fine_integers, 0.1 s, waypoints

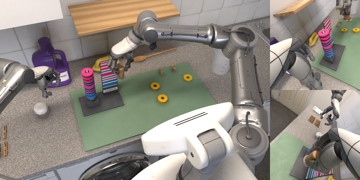R 622 -51 282, 0 0 -100, 13 99 0, 21, tips 16 33 134, 26 70 135, 6 71 135, -11 47 60. L 654 235 245, -18 -19 -97, -72 69 0, 23, tips 15 -23 122, 17 -78 124, 7 -48 80, -11 -44 71. Camera -78 221 1054, 57 -28 -77, -41 -91 3
62186,-5105,28167,-2049,-31310,-9,2136,1571,3298,13366,2572,7010,13480,614,7097,13517,-1111,4703,6007,65369,23502,24471,11404,-26612,1509,2313,1523,-2348,12222,1733,-7811,12388,660,-4752,7966,-1076,-4355,7103

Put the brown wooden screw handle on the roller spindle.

64131,-439,30355,-1966,-31387,-78,659,1762,5807,12433,2386,5784,13088,586,5824,12999,-1109,4640,6018,65345,23529,24482,11391,-26655,1490,2278,1500,-2323,12223,1732,-7767,12386,662,-4760,7966,-1074,-4351,7086
